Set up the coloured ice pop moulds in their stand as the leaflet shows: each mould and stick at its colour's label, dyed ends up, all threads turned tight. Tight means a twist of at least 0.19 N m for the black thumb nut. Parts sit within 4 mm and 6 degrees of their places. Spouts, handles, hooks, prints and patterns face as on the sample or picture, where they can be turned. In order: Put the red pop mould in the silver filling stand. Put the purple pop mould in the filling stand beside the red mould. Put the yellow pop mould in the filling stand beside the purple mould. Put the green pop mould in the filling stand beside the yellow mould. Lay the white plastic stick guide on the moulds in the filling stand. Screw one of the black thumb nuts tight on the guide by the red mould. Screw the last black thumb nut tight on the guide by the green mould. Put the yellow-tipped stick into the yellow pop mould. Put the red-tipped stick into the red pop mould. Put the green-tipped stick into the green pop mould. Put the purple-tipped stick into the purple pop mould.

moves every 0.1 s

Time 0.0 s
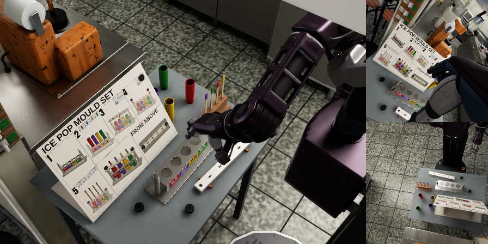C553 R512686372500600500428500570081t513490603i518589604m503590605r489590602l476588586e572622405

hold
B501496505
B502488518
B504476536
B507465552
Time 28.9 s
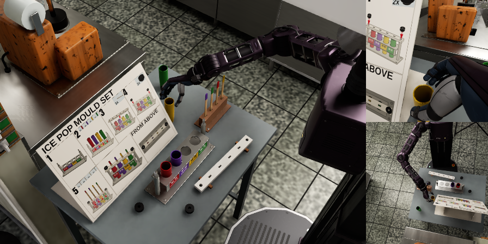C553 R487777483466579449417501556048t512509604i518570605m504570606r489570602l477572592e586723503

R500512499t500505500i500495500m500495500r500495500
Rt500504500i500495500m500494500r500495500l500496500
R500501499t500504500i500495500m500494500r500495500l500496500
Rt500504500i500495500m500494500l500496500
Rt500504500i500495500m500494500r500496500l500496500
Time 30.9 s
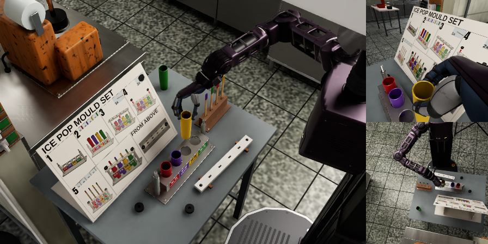C553 R502754444497579439400500504030t513517605i518559605m504559605r490554602l477556592e584712507

R500512462500488500500
R500514476500494500500
R501510488500498500500
hold
hold
hold
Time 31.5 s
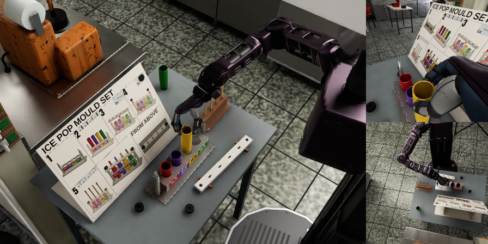C553 R502759436503579439400500495030t513517605i518559605m504559605r490554602l477556592e578716503

R499505499
R499511499502500501500
R500518499
R500523499
R500526499
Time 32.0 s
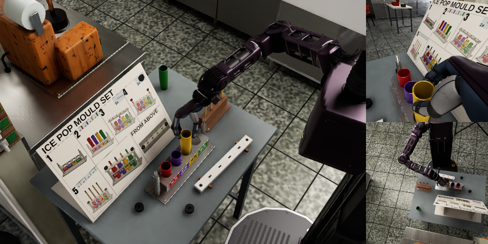C553 R502765436502580440400499495030t513517605i518559605m504559605r490554602l477556592e578719502

R501526499e498508495
R501523499t499510498i500496499e498506496
R500520499e499507496
R500516499
R500513499
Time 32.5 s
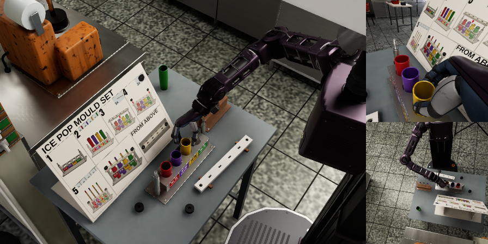C553 R502777436502580440400499495030t511517604i518559605m504560606r490554602l477556592e577723499

R500507499
hold
R501500499
Rt501509498
hold
Rt501504499i500498499m500497499
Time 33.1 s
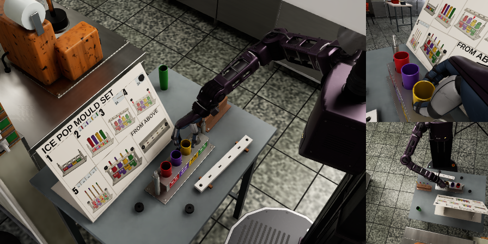C553 R502778436502580440400499495030t512517604i518560605m504560606r490554602l477556592e577724499

Rt499500500i500501500m500499500
Rt500498500i500502500m500502500r500502500l500502500
Rt500496500i500504500m500505500r500505500l500505500
Rt500493500i500508500m500509500r500514500l500514500
Rl500513500
Rt501497500
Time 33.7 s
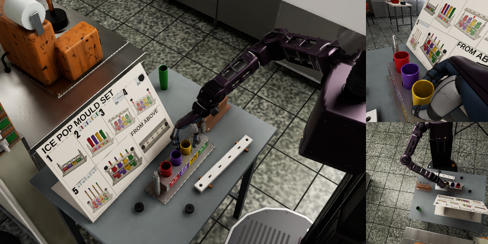C553 R502779436502580440400499495044t512510604i518567605m504568606r490565602l477567592e577724499

Rm500501499r500504500
hold
hold
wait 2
R500488499
R500476501500501500500t500498500i500502500m500502500r500502500l500502500
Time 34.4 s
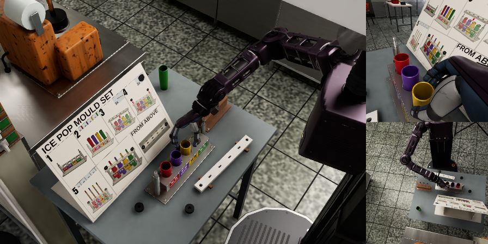C553 R502776436502580440400499495046t513510604i518569605m504569605r489569602l477571592e577723499

R499466511499506500500
R497463524497511500500
R495469538496515500500
R493476548496517500500
R492482553496518500500
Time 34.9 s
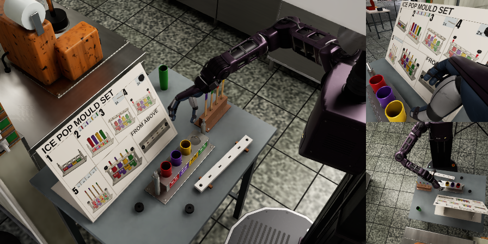C553 R499761453488577437402500518050t512508604i518570605m503570605r489571602l477573592e585717506

R491487554496518501500
R491490555496518501500e516491508
R491493555496518501500e515491507
R491496555497519502500e511496504
R491499555497519502500e508499502
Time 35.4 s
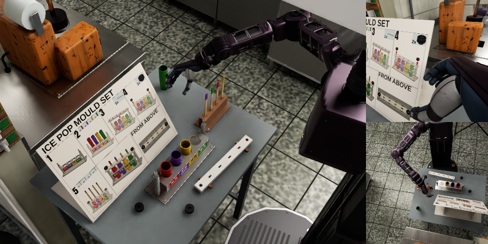C553 R493757482466572439413500549050t512508604i518570605m503570605r489571602l477573592e593713510

R491502555497518502500
R491505555497518502500
R491509554497518503500
R491513553498519503500
R491518551498519503500
